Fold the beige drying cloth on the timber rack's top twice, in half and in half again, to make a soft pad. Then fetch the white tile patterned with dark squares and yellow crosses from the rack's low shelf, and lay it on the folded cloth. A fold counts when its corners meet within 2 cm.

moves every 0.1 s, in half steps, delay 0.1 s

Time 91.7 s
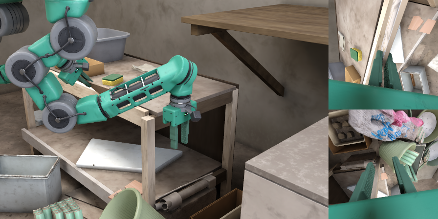C521 R509633520500600500433500425041e420600514 L428607615547571552452570447007e319602615

L557450577503500496500
L549472594505500493500
L534484608509498491500
L523488613509498491500
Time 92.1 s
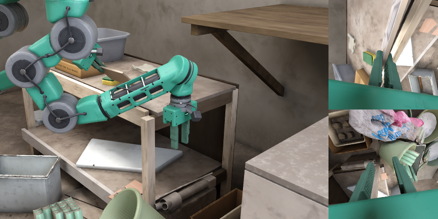C521 R509633520500600500434500425041e420600514 L437600630548569554453572449007e326606604

L517490614509500491500
L514492613508500489500
L511492615508500489500
L509492616509500491500
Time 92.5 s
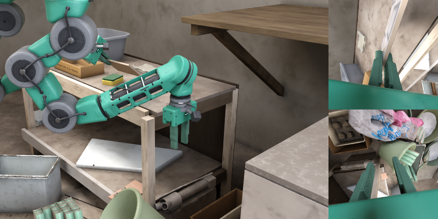C521 R509633520500600500433500425041e420600514 L441598657552563558458578453007e333609594

L510496617507500492500
L511498615505498493500
L512498614505498496500
L516498612
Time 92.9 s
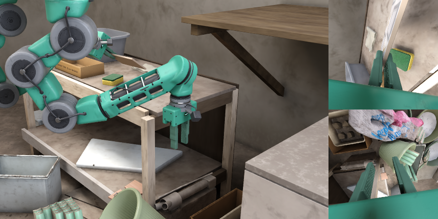C521 R509633520500600500433500425041e420600514 L443597681553558561461581457007e346612595

L518500611501500497500
L521506612
L519512613
L521514612
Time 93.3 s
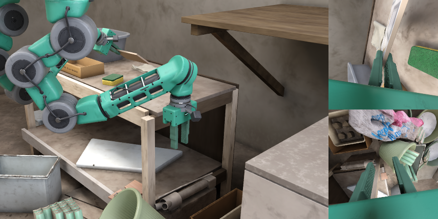C521 R509633520500600500433500425041e420600514 L446597704554558561461582457007e358612606

L520518610
L521522609
L521524608
L520526610
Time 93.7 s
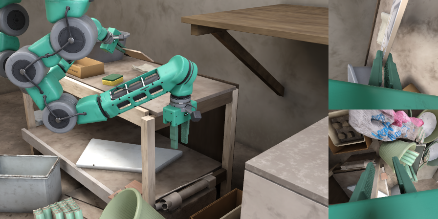C521 R509633520500600500433500425041e420600514 L450601727554558561461582457007e367609620

L521528608
L521530603
L517528587
L512522567
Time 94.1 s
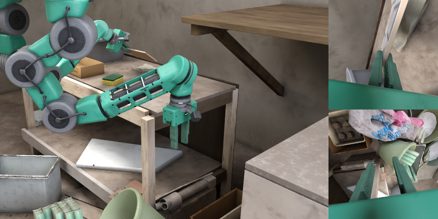C521 R509633520500600500433500425041e420600514 L453606747554558561461582457007e372605631

L508514536
L505508511
hold
hold
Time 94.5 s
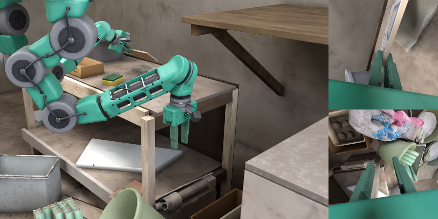C521 R509633520500600500433500425041e420600514 L454608753554558561461582457007e375602637

hold
R501500502 L503500501
hold
L503502501
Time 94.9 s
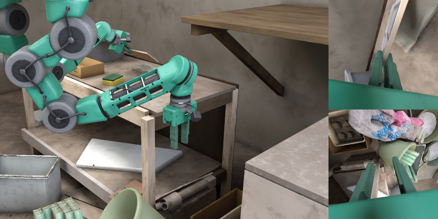C521 R509633520500600500434500425041e420600514 L454608753554558561461582457007e375602637

hold
L501500502
hold
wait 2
L523510502
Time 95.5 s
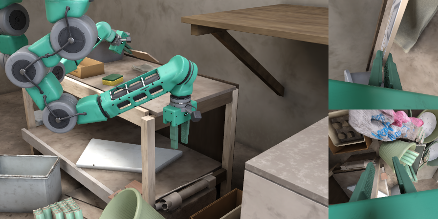C521 R509633520500600500433500425041e420600514 L455609754554558561462582457007e375602637

L545524505
L547534511
L534534515
L514534515
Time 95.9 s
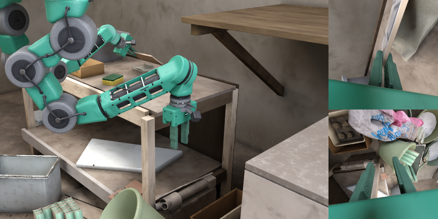C521 R509633520500600500433500425041e420600514 L461613755554558561461582457007e378601639

L503530512500500500513
L499516507
L498506501499500498518
L498500496501500497500
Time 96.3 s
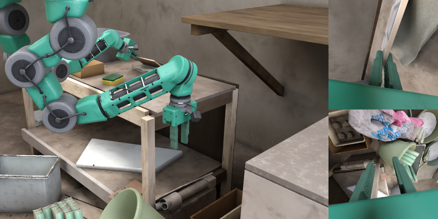C521 R509633520500600500434500425041e420600514 L463619757553558561461581457007e379601640

L495506494
L492516493
L492520493
L495520494
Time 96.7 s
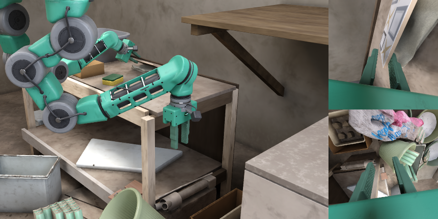C521 R509633520500600500434500425041e420600514 L462621756554557562462582457025e377603638

L496518495
L496516495
L496512497
L499508498
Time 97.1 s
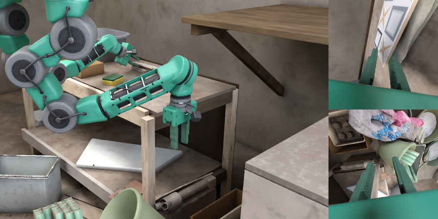C521 R509633520500600500434500425041e420600514 L461625755554557562462582457025e376604637

hold
hold
hold
hold
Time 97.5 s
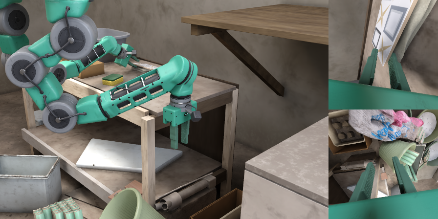C521 R509633520500600500433500425041e420600514 L461626755554557562462582457025e376604637

hold
L497498499
hold
hold
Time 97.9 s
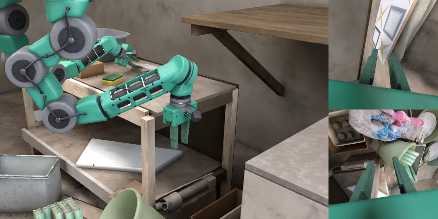C521 R509633520500600500433500425041e420600514 L461626755554557562462582457025e376604637

hold
hold
hold
L494500492497500504500
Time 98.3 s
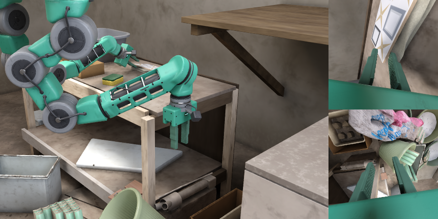C521 R509633520500600500433500425041e420600514 L461625755554557562462582457025e376604637

L486504485495500504500
L482506480494500505500
L481506478494500505500
L482502480495500504500
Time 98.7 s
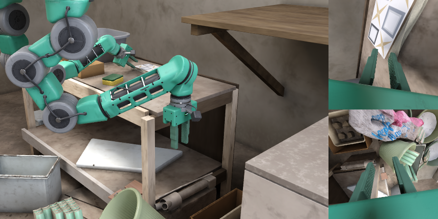C521 R509633520500600500433500425041e420600514 L458626751552561560460579455025e375605635

L482500480
L479486475
L475468470498500501507
L467450465
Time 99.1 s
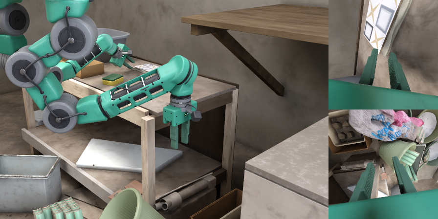C521 R509633520500600500433500425041e420600514 L454624747551562559458578453025e372607631

L462436458500500500518
L460426453
L458426449498502501525
L463436456
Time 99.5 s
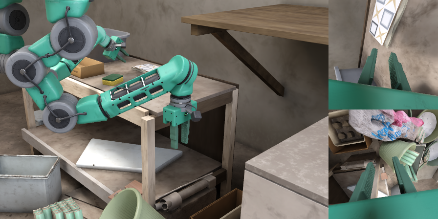C521 R509633520500600500433500425041e420600514 L446611738551562559458578453034e368608625

L471448467500500500500
L483472484
L495490494
hold
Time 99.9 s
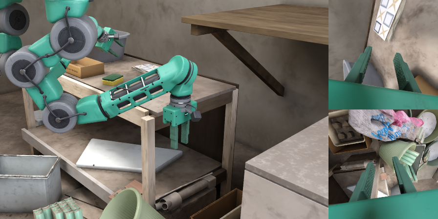C521 R509633520500600500433500425041e420600514 L440602732551563559458578453050e366607623

hold
hold
hold
L500502500
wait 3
L513498518495500504500
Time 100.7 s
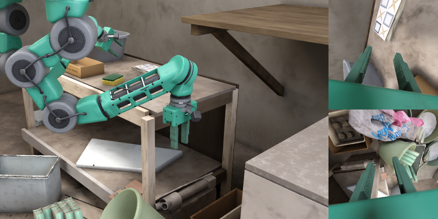C521 R509633520500600500433500425041e420600514 L441602732551563558458578453050e366607623

L527496538489500510500
L542490555486500513500
L548490563485500514500
L548492563483502515500
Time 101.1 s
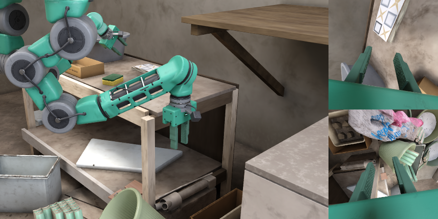C521 R509633520500600500433500425041e420600514 L447602740547571553453571447050e375599636

L544492559483502515500
L538492551485500514500
L531494541489500510500
L518496523494500505500
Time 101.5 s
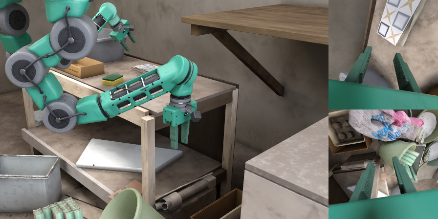C521 R509633520500600500433500425041e420600514 L455600752539581544446559440050e385584651

hold
hold
hold
hold
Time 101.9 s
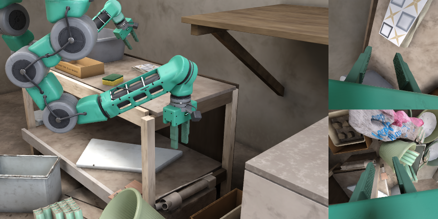C521 R509633520500600500434500425041e420600514 L457600753538582542445557439050e385582652

hold
hold
L500500500
hold
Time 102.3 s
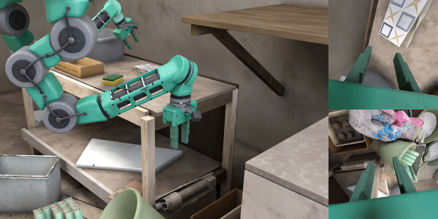C521 R509633520500600500433500425041e420600514 L457600754538582543445557439050e385582652

hold
hold
hold
hold
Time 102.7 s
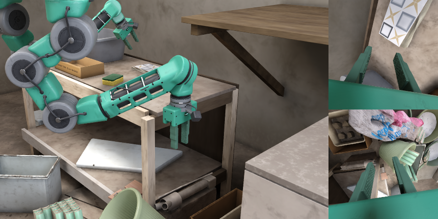C521 R509633520500600500434500425041e420600514 L457600754538582543445557439050e385582652

hold
hold
hold
hold
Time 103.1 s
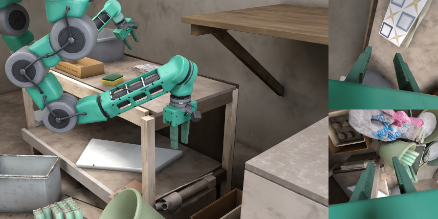C521 R509633520500600500434500425041e420600514 L457600754538582543445557439050e385582652

done
